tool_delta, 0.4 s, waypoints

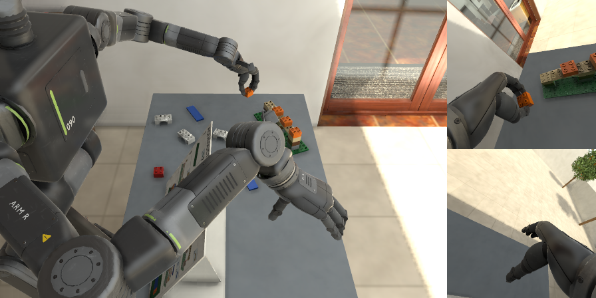R 156 593 435, 0 100 0, 99 0 -15, 96, tips 15 -12 123, 21 106 124, 4 106 125, -13 107 122, -28 104 102. L 94 816 1190, -1 100 0, -72 -1 -69, 26, tips 15 -26 124, 23 -66 125, 6 -66 125, -10 -43 56, -22 -42 51. Base. Camera 1688, 0 69 73, 100 0 0

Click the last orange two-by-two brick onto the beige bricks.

R500501500500500500500t500500500 L570455505501501541485t503472490i498515496m500514495r500500500l501501500 B500500500
